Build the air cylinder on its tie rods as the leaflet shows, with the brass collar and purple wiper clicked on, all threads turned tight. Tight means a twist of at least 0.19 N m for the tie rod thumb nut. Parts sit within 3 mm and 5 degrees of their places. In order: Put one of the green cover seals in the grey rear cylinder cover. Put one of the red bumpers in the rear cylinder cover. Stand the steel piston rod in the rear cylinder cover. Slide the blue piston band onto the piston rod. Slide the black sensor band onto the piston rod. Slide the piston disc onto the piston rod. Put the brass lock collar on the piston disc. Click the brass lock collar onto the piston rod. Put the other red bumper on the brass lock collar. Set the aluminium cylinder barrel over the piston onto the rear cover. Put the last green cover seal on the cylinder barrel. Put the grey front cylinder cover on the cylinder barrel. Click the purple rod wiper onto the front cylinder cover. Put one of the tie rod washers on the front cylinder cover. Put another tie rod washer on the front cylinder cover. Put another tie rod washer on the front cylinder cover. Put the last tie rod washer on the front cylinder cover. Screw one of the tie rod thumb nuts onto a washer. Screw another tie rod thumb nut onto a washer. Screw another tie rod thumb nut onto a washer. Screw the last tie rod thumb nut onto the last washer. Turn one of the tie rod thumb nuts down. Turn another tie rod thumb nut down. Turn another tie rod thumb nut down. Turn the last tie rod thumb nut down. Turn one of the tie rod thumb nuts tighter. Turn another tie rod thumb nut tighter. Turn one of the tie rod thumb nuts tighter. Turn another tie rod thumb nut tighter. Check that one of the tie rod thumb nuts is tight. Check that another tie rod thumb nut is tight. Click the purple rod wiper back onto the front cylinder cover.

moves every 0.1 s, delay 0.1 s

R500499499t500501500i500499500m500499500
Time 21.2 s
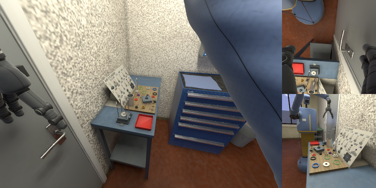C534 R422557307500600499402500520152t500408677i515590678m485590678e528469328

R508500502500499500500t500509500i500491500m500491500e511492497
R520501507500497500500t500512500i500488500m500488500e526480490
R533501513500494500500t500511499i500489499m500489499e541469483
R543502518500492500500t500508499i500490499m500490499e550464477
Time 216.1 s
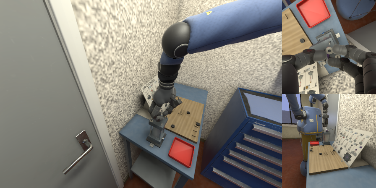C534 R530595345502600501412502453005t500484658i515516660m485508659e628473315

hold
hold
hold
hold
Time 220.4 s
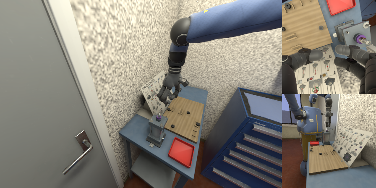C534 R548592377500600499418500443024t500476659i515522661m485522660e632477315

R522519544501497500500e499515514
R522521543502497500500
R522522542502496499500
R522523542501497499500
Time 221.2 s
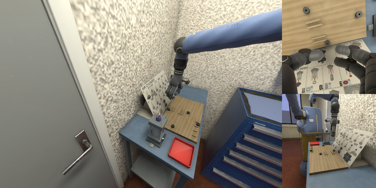C534 R566609411500600499423499436024t500476659i515522661m485522660e627489326

R521527541501497500500
R521528540502497499500
R520528540502496499500e488533523
R519527540502496499500e488540524
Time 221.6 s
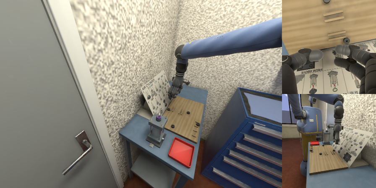C534 R577623431500600499427499432024t500476659i515522661m485522660e621502337

R520529538501497499500e484539524
R518528536501497499500
R514523530e483533519
R509518521502498500500e490532515
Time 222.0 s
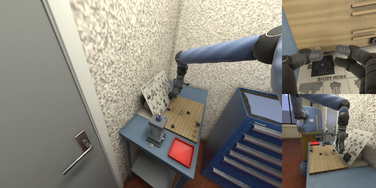C534 R586634446500600499430499428024t500476659i515522661m485522660e614515345

R504510510e495521509
R501502502501500499500e496511505
hold
hold
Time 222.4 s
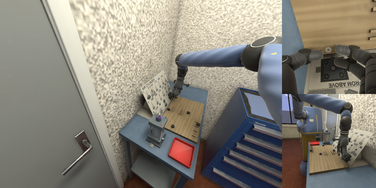C534 R588638451500600499431499427024t500476659i515522661m485522660e613519347

R499507500
R499516501
R500521500
R499520499
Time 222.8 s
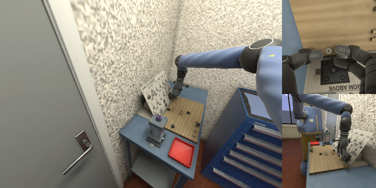C534 R588643451500600500431500428024t500476659i515522661m485522660e613523348

R499515499
R498508499
R498503499
hold
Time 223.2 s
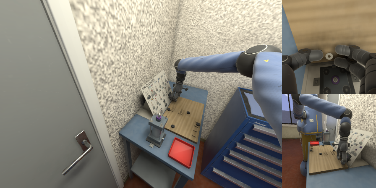C534 R588649451500600500431500428024t500476659i515522660m485522660e614526349

Rt500506500i500496500m500496500
Rt500507500i500495500m500495500
Ri500495500m500495500
Rt500504500i500495500m500495500
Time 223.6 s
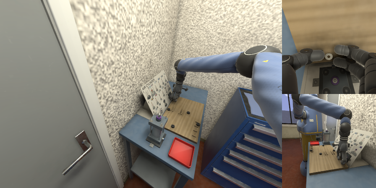C534 R588649451500600500431500428017t500480659i515519660m485520660e614526349

Ri500495500m500495500
Rt500503500i500495500m500495500
Rt500498500i500495500m500499500
Ri500495500m500500499
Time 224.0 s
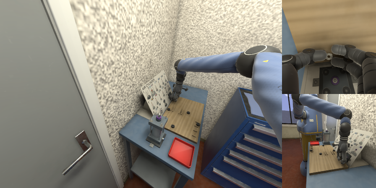C534 R588649451500600500431500428008t500484659i515513660m485515660e614526349

Ri500495500
Rt500502500i500500499m500499500
Rt500504498i500500499m500497499
hold
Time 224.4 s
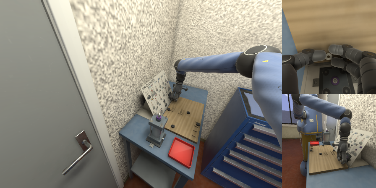C534 R588649451500600500431500428007t500483658i515508660m485515660e614526349

hold
Rt500503499
hold
hold
